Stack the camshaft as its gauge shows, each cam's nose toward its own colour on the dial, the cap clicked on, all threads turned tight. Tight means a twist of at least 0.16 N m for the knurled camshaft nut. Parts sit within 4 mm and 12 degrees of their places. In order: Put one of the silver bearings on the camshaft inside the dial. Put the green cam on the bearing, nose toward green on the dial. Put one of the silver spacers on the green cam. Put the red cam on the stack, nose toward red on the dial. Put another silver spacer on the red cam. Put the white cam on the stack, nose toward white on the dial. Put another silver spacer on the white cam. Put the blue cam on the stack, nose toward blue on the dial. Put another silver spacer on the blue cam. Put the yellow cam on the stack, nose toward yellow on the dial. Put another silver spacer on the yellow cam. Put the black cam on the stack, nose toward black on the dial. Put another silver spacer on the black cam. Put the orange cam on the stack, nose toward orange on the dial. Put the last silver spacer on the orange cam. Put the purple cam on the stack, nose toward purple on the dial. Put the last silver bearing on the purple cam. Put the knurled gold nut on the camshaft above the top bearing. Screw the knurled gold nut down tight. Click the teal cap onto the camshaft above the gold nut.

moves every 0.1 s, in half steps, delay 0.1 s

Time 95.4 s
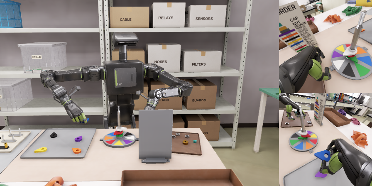C515 R421627560529593525569498428023t516520607i517572607m506544564r490543557l478541552e345578626 L507642563463593503510500600021t516478607i517428608m506457574r490459565l478461559e584599638

R573446506500446500500e540504422 L600518511500490500500
R573446506500446500500e548502421 L601518509500490500500
R573448506500446500500 L599520513500492500500
R576446505500446500500 L600514511500492500500
R575448507500446500500 L599518513500490500500
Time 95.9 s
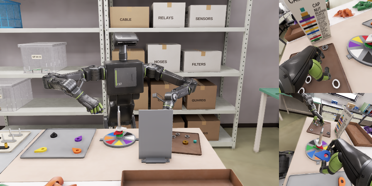C515 R438615562514593535594498466023t516520607i517572607m506544564r490543557l478541552e356579608 L531646566463593500503500600021t516478607i517428608m506457574r490460566l478461559e593597651

R573450506500446500500 L597520512500490500500
R572454508500446500500 L591526511500492500500
R571466507500446500500e597488435 L563538508500494500500
R566480507500446500500e598486445 L533546506e501506507
R560492506500448500500t501503499e598488454 L512534504
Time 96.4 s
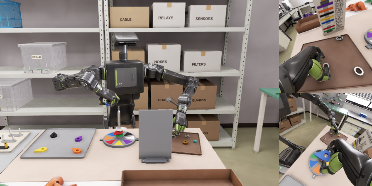C515 R457604563495593537599499516023t516520607i517572607m506544564r490543557l478541552e379577588 L553655569463593498496500600021t516478607i517428608m506457574r490460566l478461559e598596663

R555498506500452500500 L502512501
R544502507500460500500t500503499
R531502505500470500500i501496499
R514502503500484500500
R504504502
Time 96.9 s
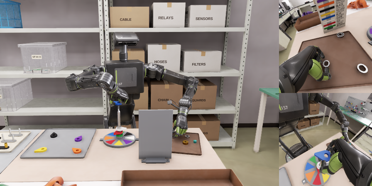C515 R469604564482593533586499551024t517520607i517572607m506544564r490543557l478541552e401575580 L554658569463593498495500600021t516478607i517428608m506457574r490460566l478461559e598596663

hold
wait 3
L499498502
hold
R495500502 L497498501
L496498500
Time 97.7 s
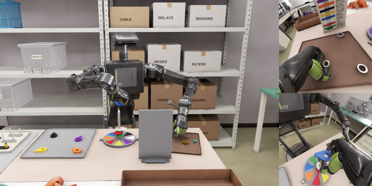C515 R469604564482593533586499552024t517520607i517572607m506544564r490543557l478541552e403576579 L554658569463593498495500600021t516478607i517428608m506457574r490460566l478461559e598596663

hold
hold
hold
R496502503500502500500 L499504502
R496510503500504500500 L499510502
R496518503500504500500 L499514502
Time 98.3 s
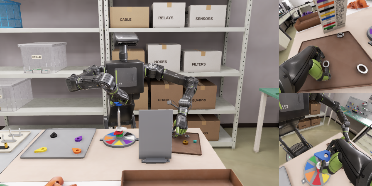C515 R469605564482593533586499551024t517520607i517572607m506544564r490543557l478541552e401576580 L554659569463593498495500600021t516478607i517428608m506457574r490460566l478461559e598597663

R496524503 L497514501t501494500i501506500
R496526503 L497510501t501488500i501512500
R498526504 L499506502i501512500
R499526502 Lt500494500i500502500
R497528501 Lt500502498i501502498m500500499
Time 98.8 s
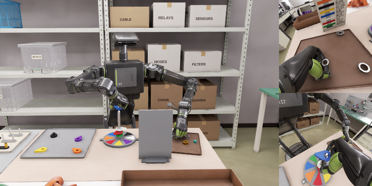C515 R469612564482593533587499550024t517520607i517572607m506544564r490543557l478541552e401580580 L554662568463593498496500600012t517473608i517434609m506457574r490460566l478461559e597598662

R497528501 Lt500498496i501506496m500500497r500500497l501500497
R499528502 Lt501496496i502509495
R499538502i500495498e499510502 Li501507497m500500497r500500497
R497548501i500495499 Lt500492497i501509497m500500497r500500497l501499497
R497552501 Lm500500497
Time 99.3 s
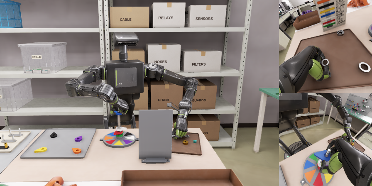C515 R469620564482593533587499550023t517520606i517573607m506544564r490543557l478541552e400583580 L554662569463593498495500600012t518473606i518435607m506457571r490460563l479461557e597598662

R498556504 Lm500500497r500500497
R499554502 Lt500493497m500500497r500500497l500500498
R499550502
R497536501 Lm500500497r500499497l500500498
R497524501
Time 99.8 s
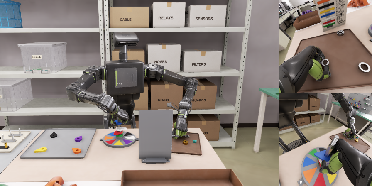C515 R469635564482593533587499550023t517520606i517573608m506544564r490543557l478541552e401590581 L554662569463593498495500600012t518473606i517434608m506457567r490460559l479460553e597598662

R499512502
R499508502 Lm500499498r499499499l500499499
hold
R497500501
Ri501494498 Li502510496m500499499r500498499l500499499
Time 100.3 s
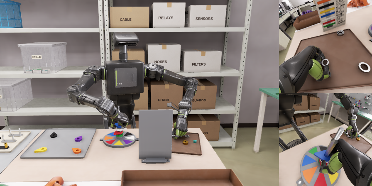C515 R469639564483593533587499550023t517520606i517573608m506544564r490543557l478541552e401592582 L554662569463593498495500600013t518473606i517434608m506455563r490458556l478459551e597598662

Rt500502500i501495499
Ri500496499
Rt500501500i500499500 L497490501
R496498503t500499500i500501500 L497480501
R496496503t499497500i500503500 L496470500
R499494502t499495501i500505500 L490466502
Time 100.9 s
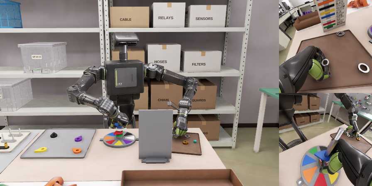C515 R469639564482593533587499550026t517519607i517574608m506544564r490543557l478541552e401592582 L554659568463593498495500600013t518473607i518435608m506455563r490457556l478458551e598597663

R499486502i499504500 L482462500
R500478500m500500503r500500502l500499502 L475460501501502498500
R508476484m500499506r500498504l501498503 L462458500501504498500
R513478466500502500500m500500506r500500504l500498505 L449456498500504500500
R498488452500512500500m500500506r500498505e526484493 L444456496500504500500
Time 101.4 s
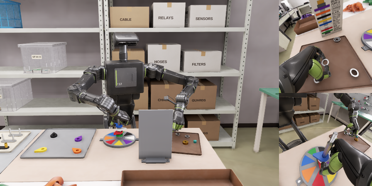C515 R471635560483593533587499549031t516515608i516578608m506543569r490542560l479539555e405590580 L545649568464593499497500600013t518473607i518435608m506455563r490457556l478458551e597595660

R471498447500524500500m500500505r500499505l500500503 L443458497500504500500
R436506458498534499500 L440456498500504500500
R412510475498540499500l501500502 L439456500500504500500
R401512483500544500500r500500501 L438454497500506500500e489488465
R403512484500544500500 L440454498500506500500
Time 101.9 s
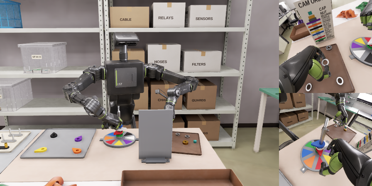C515 R454636550494593537598498519031t516515608i516578608m506543574r490541565l479539559e390590585 L530637567463593501501500600013t518473607i518435608m506455563r490457556l478458551e595593652

R403512484500544500500l500500501e415500539 L443456497500504500500
R404512484500542500500e422494543 L445458498500504500500
R404512484500542500500 L445456498500504500500
R405512483500542500500 L442456499500504500500
R404512484500544500500 L442456499500506500500
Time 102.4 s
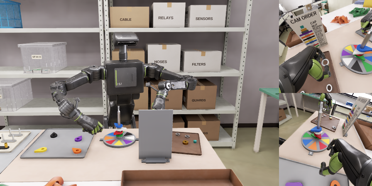C515 R431640545508593537599498483031t516515608i516578608m506543574r490541566l478539559e372589594 L516627566463593502504500600013t518473607i518435608m506455563r490457556l478458551e591591643

R405510483500544500500 L445456498
R405510483499544502500 L445456498499504502500
R404512484499542502500 L445456498499504502500
R406512485500542500500e466488536 L445456498500504500500
R407512484498544499500 L445454498500504500500e464472457
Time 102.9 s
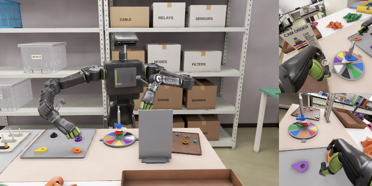C515 R403644539524592530581498442031t516515608i516578608m506543574r490541566l478539560e356588609 L499614564463593503509500600013t518473607i518435608m506455563r490457556l478458551e581587629

R407510484499544502500 L442458499500506500500
R406510485499542502500 L442460499
R406510485500542500500 L440470498500504500500
R406512485500544500500 L438476497499506502500
R411516485499542502500 L439484500497506501500
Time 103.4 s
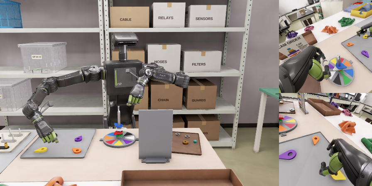C515 R380647534533592520555498416031t516515608i516578608m506543574r490541566l478539560e351586616 L483606563463593505513500599013t518473607i518435608m506455563r490457556l478458551e572581621

R420522486499536502500 L444490500498504499500
R448532491499524502500 L451496499500504500500
R477542497499512502500 L460500499499504502500
R495530502 L478502500
R499512502500502500500 L495504502
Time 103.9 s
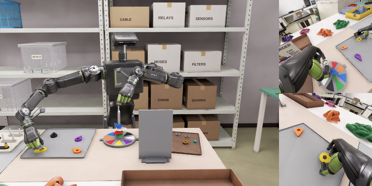C515 R365656531537592512534498406031t516515608i516578608m506543574r490541566l478539560e351588618 L470605562463593506517500599013t518473607i518435608m506455563r490457556l478458551e561580614

hold
hold
L501498503
hold
hold
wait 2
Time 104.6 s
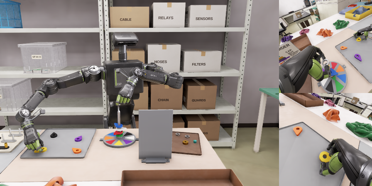C515 R365657531537592512533498406031t516515608i516578608m506543574r490541566l478539560e351589617 L469606562463593506517501599013t518473607i518435608m506455563r490457556l478458551e560581613

hold
R504496505 L503498504
R505496503 L504498505
hold
R504496502
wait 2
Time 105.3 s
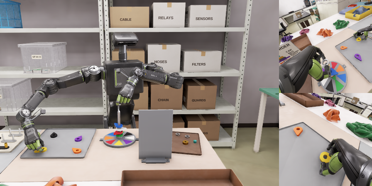C515 R366657531537592512533499406031t516515608i516578608m506543574r490541566l478539560e351589618 L470606563463593506517501599013t518473607i518435608m506455563r490457556l478458551e561581614

R501502503 L501502503
R501508503 L503510504e500498500
R502514501 L503518504
R502514501t501504499i501494500 L504522502t499493497
R503510504t501512499i501488500 L501524503
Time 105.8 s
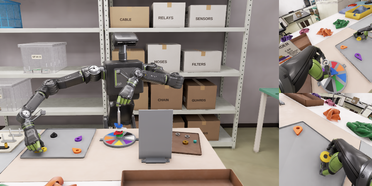C515 R366659531537592511533498406031t516515608i516578608m506543574r490541566l478539560e352590617 L470608563463593506517501599013t518473607i518435608m506455563r490457556l478458551e561581614

R501504503t501511499 L501524503
Rt499502500i500500499 L503526504
Rt499502499i500498498m500500499l500500499 L502526501
Rt499505498i501494497m500500497r500500497l501500497 L502526501
Rt499508498i501491497 L502528501
